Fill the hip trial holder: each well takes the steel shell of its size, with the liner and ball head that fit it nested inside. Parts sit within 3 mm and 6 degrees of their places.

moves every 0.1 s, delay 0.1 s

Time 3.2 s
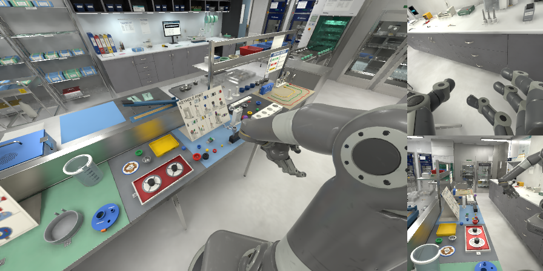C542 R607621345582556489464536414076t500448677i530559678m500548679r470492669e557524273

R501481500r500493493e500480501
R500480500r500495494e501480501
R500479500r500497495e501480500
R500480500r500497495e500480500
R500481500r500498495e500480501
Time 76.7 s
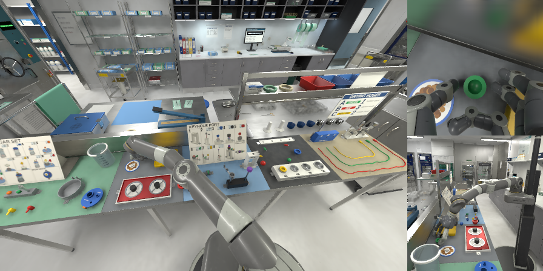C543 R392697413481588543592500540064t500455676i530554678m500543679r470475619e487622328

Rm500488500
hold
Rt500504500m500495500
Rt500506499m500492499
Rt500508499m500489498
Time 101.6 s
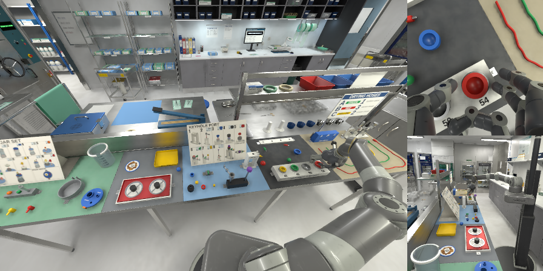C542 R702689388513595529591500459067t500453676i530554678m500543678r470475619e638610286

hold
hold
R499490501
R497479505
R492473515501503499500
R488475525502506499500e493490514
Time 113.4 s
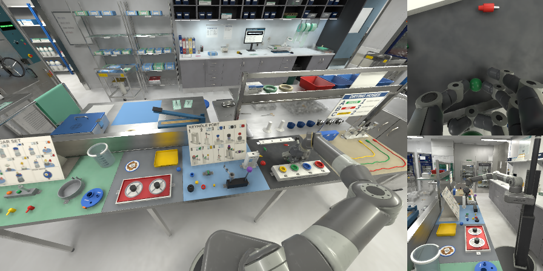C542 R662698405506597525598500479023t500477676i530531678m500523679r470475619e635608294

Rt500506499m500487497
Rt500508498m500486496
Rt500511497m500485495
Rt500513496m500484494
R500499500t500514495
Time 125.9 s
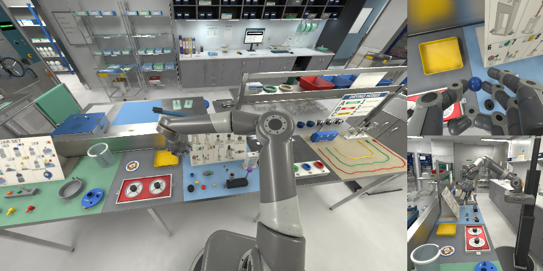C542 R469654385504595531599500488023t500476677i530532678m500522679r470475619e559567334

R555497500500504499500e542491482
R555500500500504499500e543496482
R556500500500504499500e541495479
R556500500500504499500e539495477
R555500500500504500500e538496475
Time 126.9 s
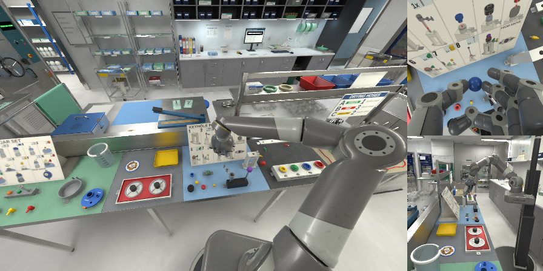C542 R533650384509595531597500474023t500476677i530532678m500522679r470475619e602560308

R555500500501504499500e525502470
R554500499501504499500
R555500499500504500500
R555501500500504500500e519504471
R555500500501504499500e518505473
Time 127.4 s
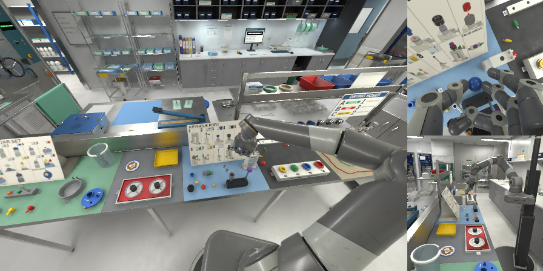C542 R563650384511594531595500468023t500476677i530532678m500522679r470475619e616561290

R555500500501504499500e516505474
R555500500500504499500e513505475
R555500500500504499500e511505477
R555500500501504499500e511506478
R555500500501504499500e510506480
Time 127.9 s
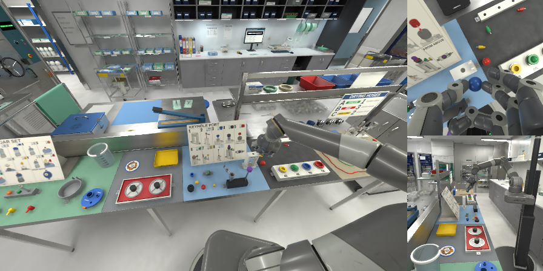C543 R594651384514594532592499461023t500476677i530532678m500522679r470475619e625564276

R555500500501504499500e509507482
R555500500501503499500e508507484
R555500500501503499500e507508487
R555499499501504500500e507508490
R555501500500504500500e507509492
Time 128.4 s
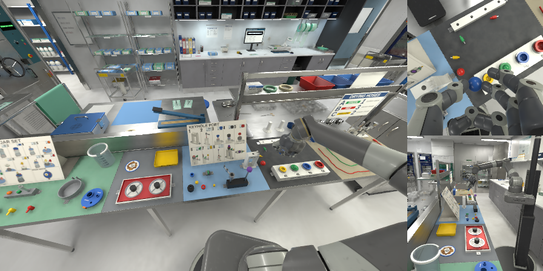C542 R625651384517593532589500455023t500476677i530532678m500522679r470475619e630568266

R554504500501504499500e507511495
R553510500501504499500e508514497
R551516500501504499500e509517499
R549523500501504499500e509520502
R545530500501504499500e510524503
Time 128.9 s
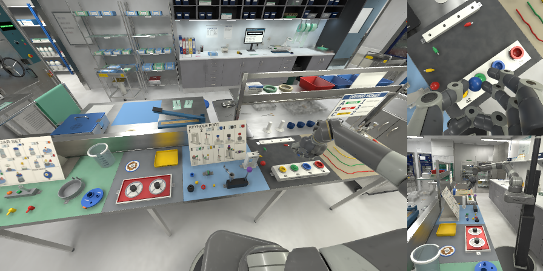C542 R654656384519593532586500449023t500476677i530532678m500522679r470475619e634576264

R541535500501504499500
R536536500501503499500
R530534500501503499500
R523527500
R517520500501501499500e505517504
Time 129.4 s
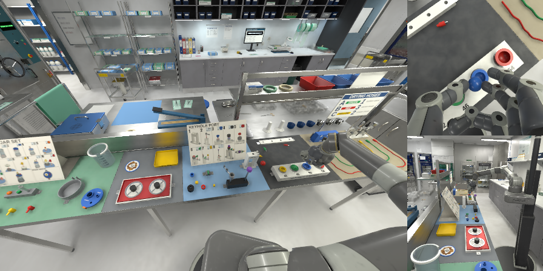C543 R675675383521593531582500443023t500476677i530532678m500522679r470475619e639589267

R509511500
hold
hold
hold
hold
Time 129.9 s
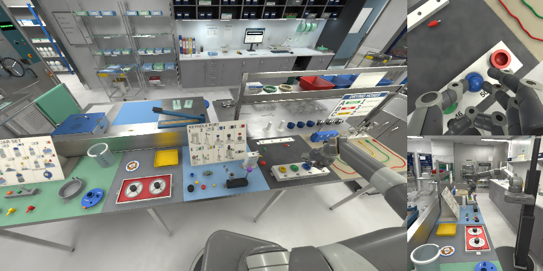C542 R678679383522592532582500443023t500476677i530532678m500522679r470475619e640594268

hold
hold
R499500501
hold
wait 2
R500505500
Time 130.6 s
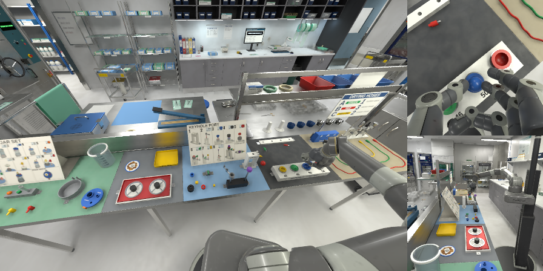C542 R678679384522592532582500443023t500476677i530532678m500522679r470475619e640594268

R500511500
R500512500
R500510499
R500508499
R500506500
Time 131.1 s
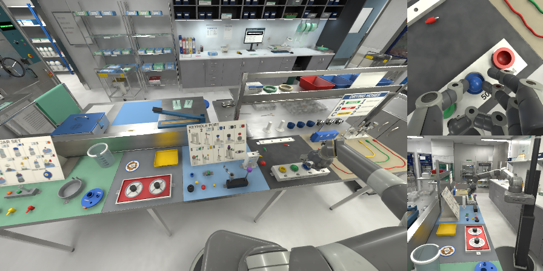C542 R678684384522592532582500443023t500476677i530532678m500522679r470475619e641596268

R500503500
R500501500
hold
hold
Rt500485499i500510500m500510500
Rt500484499
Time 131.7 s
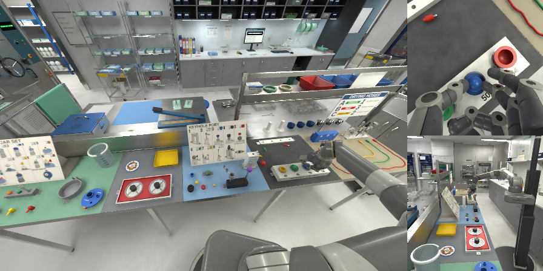C542 R678685384522592532582500443023t500476677i530532678m500522679r470475619e641597269

Rt500485498m500510500
Rt500493499
Rt500502500m500500499
Rt500505500
Rt500505500
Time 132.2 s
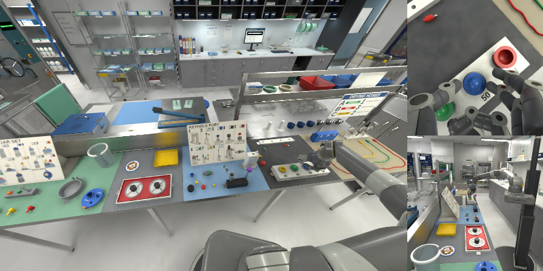C542 R678685384522592532582500443047t500461676i530542678m500532678r470475619e641597269

Rt500504500
hold
hold
hold
R500487500
R500472500e497487496
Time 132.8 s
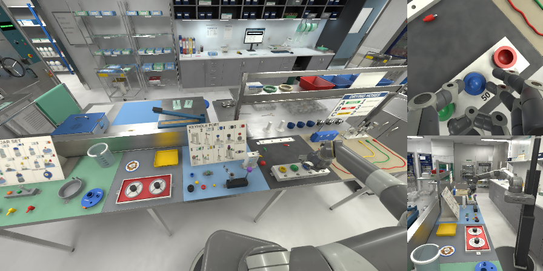C542 R678685383522592532582500443040t500467676i530542678m500531678r470475619e641597269

R498459500500499500500e496482496
R494454500499498501500e493476497
R484454500499497501500e492474496
R471458500499496500500e491474494
R459470499499496500500e492477493
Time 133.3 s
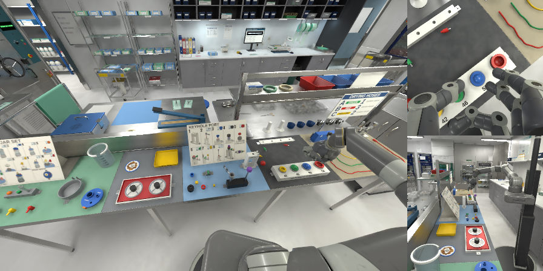C543 R673662384520592532584500446040t500467676i530542678m500531678r470475619e638586266

R452483500499496500500e493481495
R448493501499496501500e494485497
R447499500499496501500e494488499
R446500499499496501500e494489501
R446500499499496501500e494490503
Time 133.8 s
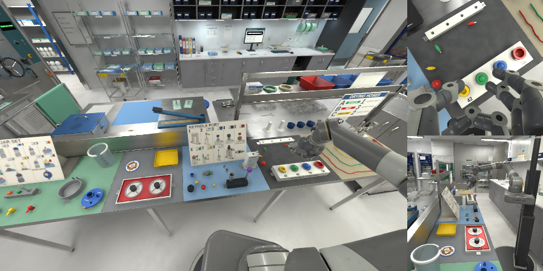C542 R646655383518593532588499452040t500467676i530542678m500531678r470475619e634575264

R446500500499496501500e495491505
R446500500499496501500e494491508
R446500500499496501500e494492510
R446500500499496501500e494493512
R446500499499496501500e493493514
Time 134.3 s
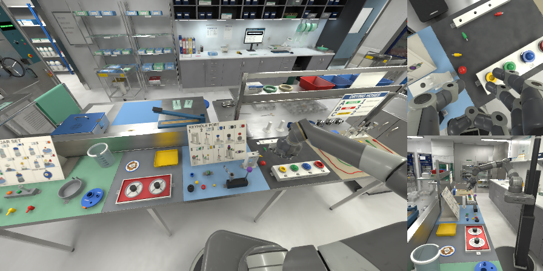C542 R619655383516593532591499458040t500467676i530542678m500531678r470475619e630570267

R446500499499496501500e492493516
R446500500499496501500e491493518
R447500500500496500500e490494520
R447500500500496500500e490495522
R446500499499496501500e489496524
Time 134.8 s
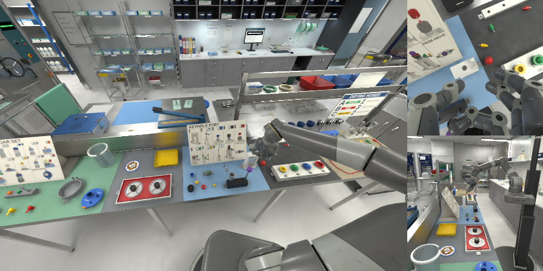C543 R586655383513594533594499466040t500467676i530542678m500531678r470475619e625566276

R446500499499496501500e486496526
R447500499499496501500e485496527
R446499497499496501500e484496527
R447499494499496501500e482496526
R448500489500496501500e482496523
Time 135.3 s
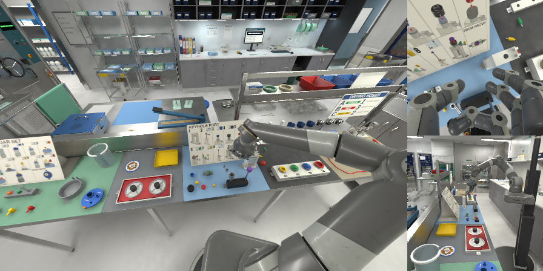C542 R556655382510594532596499472040t500467676i530542678m500531678r470475619e617563291

R449500484500496500500e482496521
R451500479499496500500
R453501476499496501500
R454506475499496501500
R455513476499496501500
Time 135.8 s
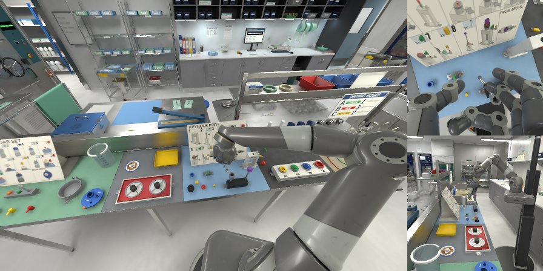C542 R529656372507594532598499479040t500467676i530542678m500531678r470475619e607560302

R456521481499496501500e477508530
R458527486499496501500e475513534
R461533490499496501500e472516535
R463537492500496501500e470519535
R466536494500496501500e472521532
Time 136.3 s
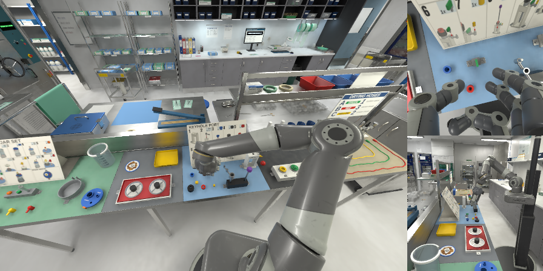C542 R505670363505595531599499486040t500467676i530542678m500531678r470475619e592564319

R471532496e476524528
R478525497500498501500e486531524
R483519498e494533520
R491510499500499500500e497521512
hold
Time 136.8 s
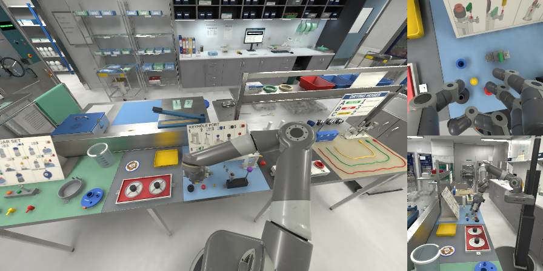C543 R492685361503595530600500490040t500467676i530542678m500531678r470475619e581578334

hold
hold
R501500500
hold
hold
R501500500
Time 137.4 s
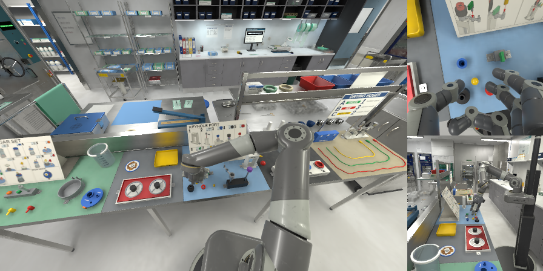C542 R492685361503595531600500491040t500467676i530542678m500531678r470475619e581580335

hold
hold
hold
R500511500497497500500
R500521500495494501500
R500525500495494501500
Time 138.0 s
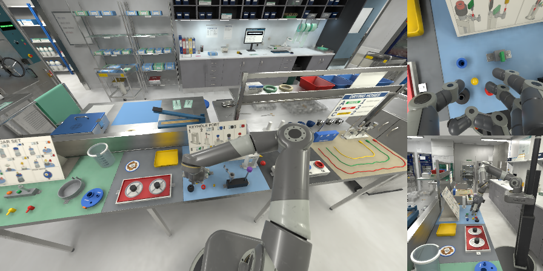C542 R492687361503596529600500492040t500467676i530542678m500531678r470475619e581581336

R501523500497495500500
R500518500
R499514500
R500508499
hold
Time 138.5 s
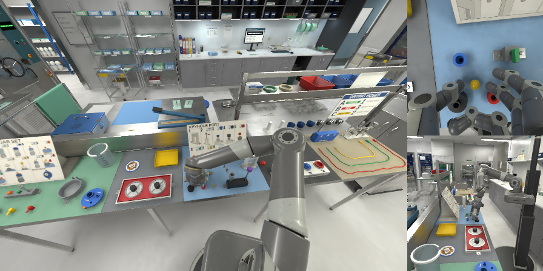C542 R492698361500597524600500500040t500467676i530542678m500531678r470475619e581588339

hold
hold
R500500501499500500500t500511500i500489500m500490500
Rt500514500i500488500m500491501
Ri500489500m500491501
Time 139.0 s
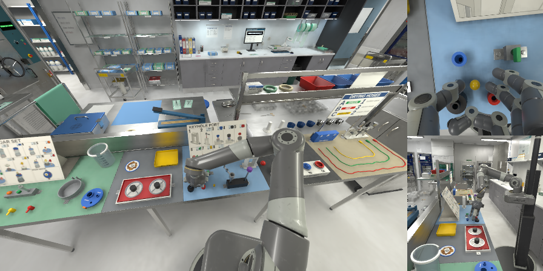C542 R492699361500597524600500500040t500468676i530542678m500531678r470475619e581589339

Ri500494500m500492500
hold
Rt500502500m500493499
Rt500503500m500491497
Rt500505500m500488496
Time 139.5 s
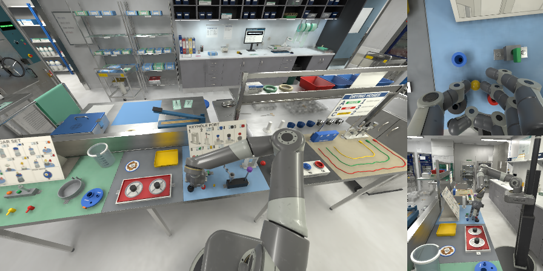C542 R492699361500597524600500500017t500480676i530529678m500520679r470475619e581589339

Rt500507499m500487495
Rt500509498m500486495
Rt500510496m500485495
R500500500
R500498500
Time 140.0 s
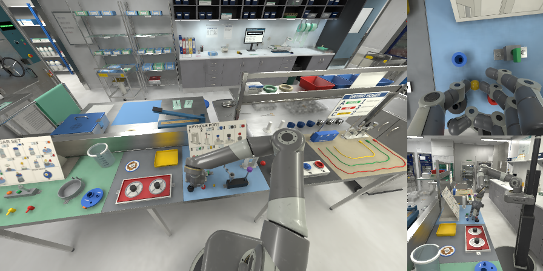C542 R492699361500597524600500500014t500480677i530529678m500517678r470475619e581589339

R500487500
R500474500
R500461499501502500500e506480490
R500453500501503500500
R500449501500504500500
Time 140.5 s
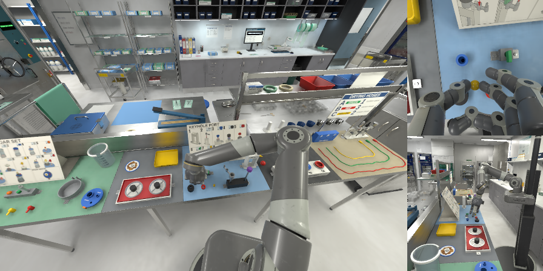C542 R492688361500597525600500499014t500480677i530529678m500518679r470475619e583583336

R501447501500504500500
R506448503501504499500e507474481
R513451507501505499500e511477480
R524459512500505500500e518481477
R534469518500504500500e524487476
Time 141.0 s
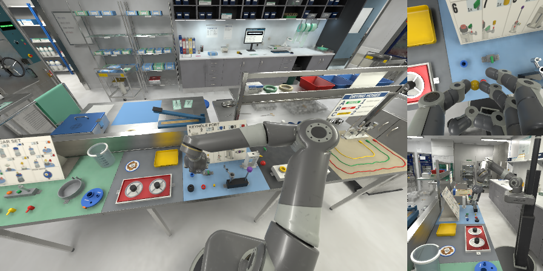C542 R495660363503596526600500491014t500480677i530528678m500518679r470475619e587568326

R543482522501504499500e527494477
R547492523501505499500e528499478
R548498523501505499500e527501479
R549500521501504499500e526502479
R551500517501504499500e526502477
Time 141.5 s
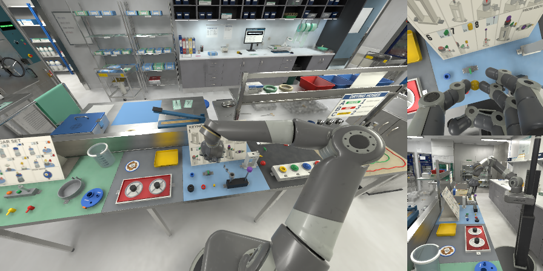C543 R518650374505596527598500483014t500480677i530528678m500518679r470475619e602565313

R551500513501504500500e525503475
R552500509501505500500e524502473
R553500504501505499500e523502471
R553500500501504499500e522502469
R552500498501504499500e521502467
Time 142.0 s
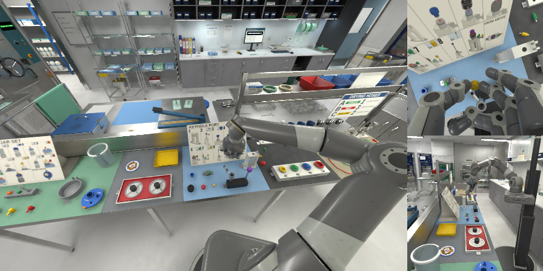C543 R547651380507596528597500475014t500480677i530528678m500518679r470475619e616567298

R552500497501504499500e519503467
R553500496501505499500e517503467
R553500496501505499500e515503468
R553500496501504499500e513504469
R553501497501504500500e511505471
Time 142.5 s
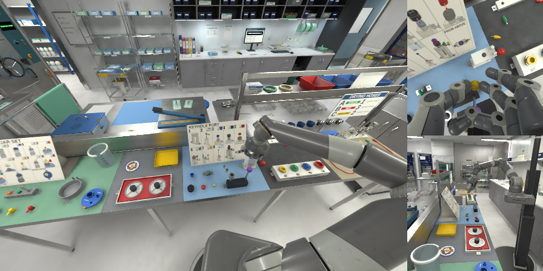C542 R576651378511595529594500467014t500480677i530528678m500518679r470475619e627569280

R552502497501505500500e509505473
R552506497501505499500e509507477
R551511498501504499500e509510481
R549518500501504499500e509513486
R547524501501504499500e509516491
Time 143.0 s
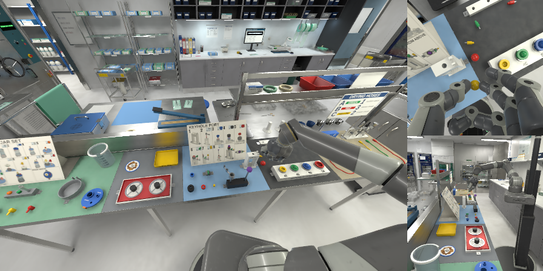C542 R605654377513595530591500460014t500480677i530528678m500518679r470475619e633574265

R542530502501505499500e509518495
R538534503501505499500e509521499
R533534504501504499500
R529532504501503499500
R522526503501502499500
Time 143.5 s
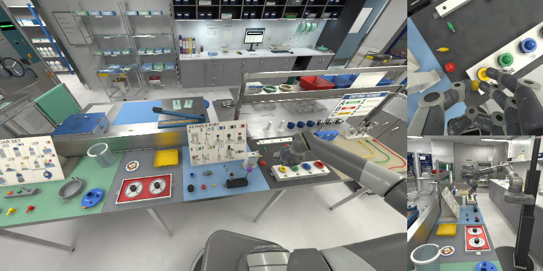C542 R628670378516594530588500452014t500480677i530528678m500518679r470475619e638584263

R516519502
R508510501500501500500
R502503500
hold
hold
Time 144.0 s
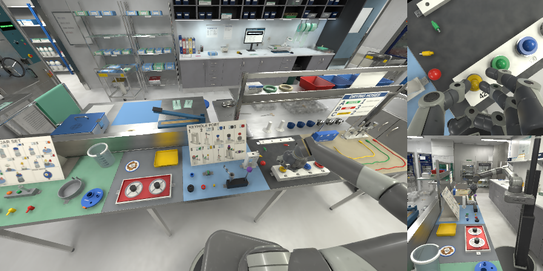C542 R636679379517594529587500450014t500480677i530528678m500518679r470475619e639589264

hold
hold
R499500501
hold
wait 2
R500505499
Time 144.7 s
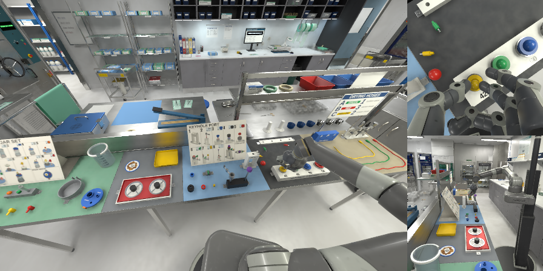C542 R635679379517594530587500450014t500480677i530528678m500518679r470475619e639589264

R500511499
R500512500e503510500
R500510500
R500508499
R500506500
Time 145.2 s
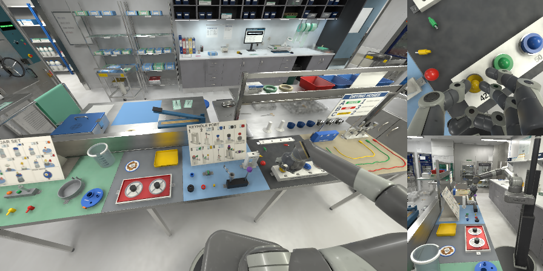C542 R636684379517594529587500450014t500480677i530528678m500518679r470475619e640592264

R500503500
hold
hold
Rt500484499i500513500m500509499
Rt500487498m500507498
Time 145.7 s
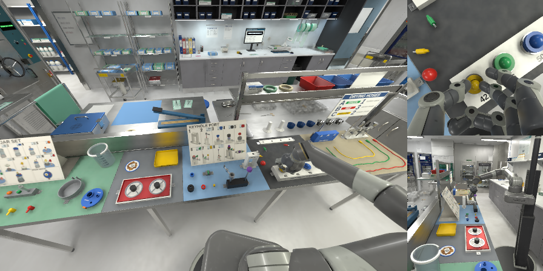C542 R636685379517594530587500450015t500480677i530529678m500518679r470475619e640593264

Rt500488497i500513500
Rt500484499i500511500m500511500
Rt500490501m500513501
Rt500495501
Rt500500501
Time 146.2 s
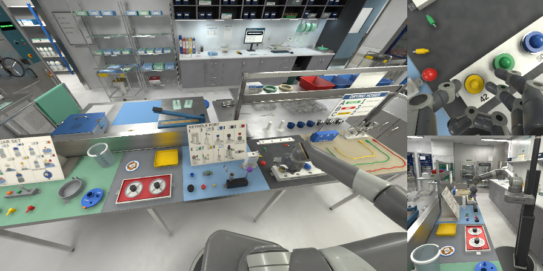C542 R636685379517594530587500450046t500461675i530546678m500530677r470475619e640593264

hold
hold
R498488501t500501500
R496477502500499500500
R494476504500493500500
R493481506501487500500
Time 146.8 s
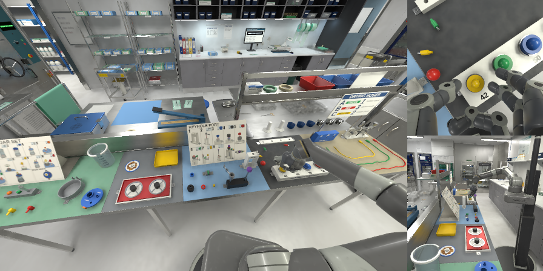C542 R635680379517594530587500451052t500461676i530548678m500536678r470475619e640590264

R492487508501484500500
R490490509500482500500e501503501
R488494509500482500500e502507503
R487497510500482500500
R487499510500482500500
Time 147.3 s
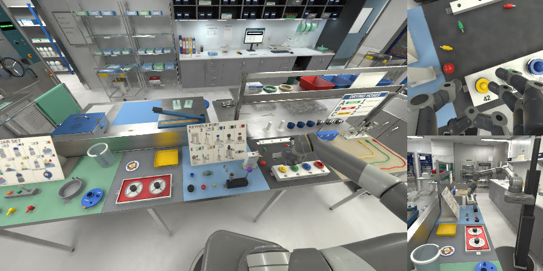C542 R630673383507594534598500479052t500461676i530548678m500536678r470475619e640589264

R487500511500482500500
R487503511500482501500
R487505510500483501500
R488506510501483500500e502513509
R488506509501482500500e502515509
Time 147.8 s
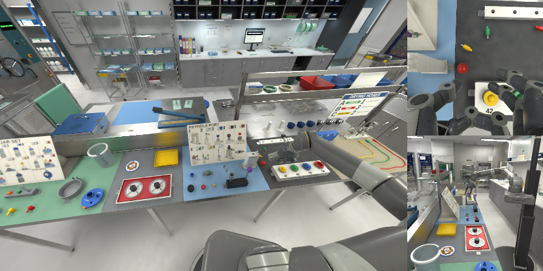C542 R622674389495594534599500513052t500461676i530548678m500536678r470475619e640593269

R488507509500482500500
R488509509500482500500
R489510509500482500500
R490511508500483500500
R491512508501487500500
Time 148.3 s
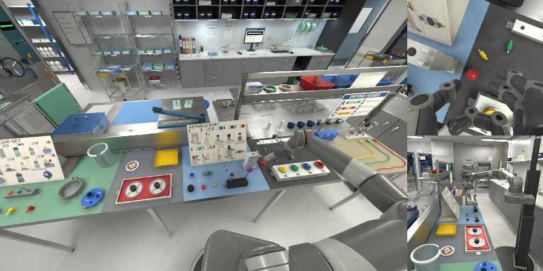C542 R615679394484594531588500547052t500461676i530548678m500536678r470475619e640599276

R490512508500491501500
R494507504500496500500
R498502501
hold
hold
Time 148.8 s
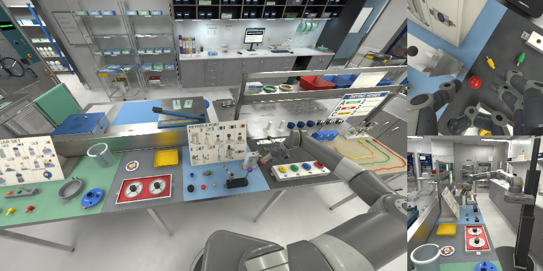C543 R611683397479594528581500559052t500461676i530548678m500536678r470475619e639602281

R500510501e501509502
R500521500e502515502
R500525500e502516501
R500523500
R499520499
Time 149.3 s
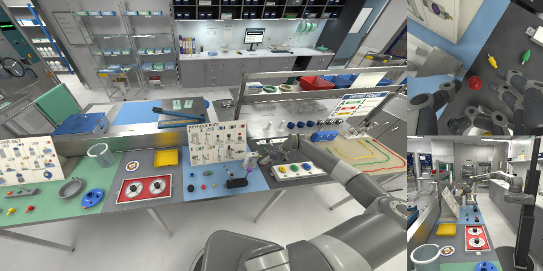C543 R612689397479594528581500559052t500461676i530548678m500536678r470475619e639607281

R500514500
R500507500
hold
hold
hold
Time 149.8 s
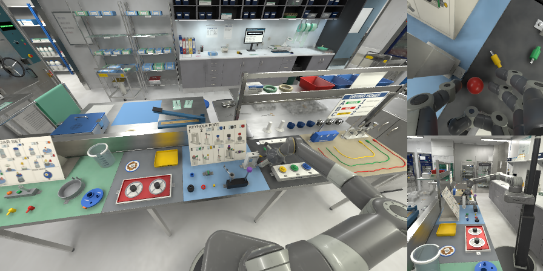C542 R611697397479594528581500559052t500461676i530548678m500536678r470475619e640610282

Rt500514500i500489500m500490501
hold
R500500500m500489500
Rm500493499
Rt500504500m500493499
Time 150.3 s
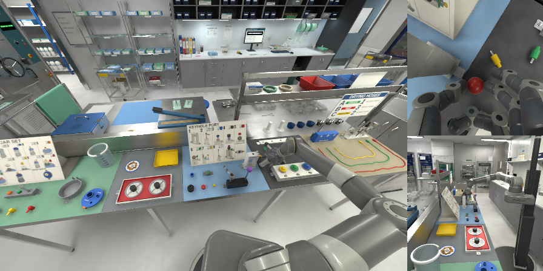C542 R612697397480594529581500559031t500473676i530538678m500527679r470475619e640610282

Rt500506499m500490498
Rt500508499m500487497
Rt500510498m500485496
Rt500511497m500484495
Rt500513496m500484495
hold
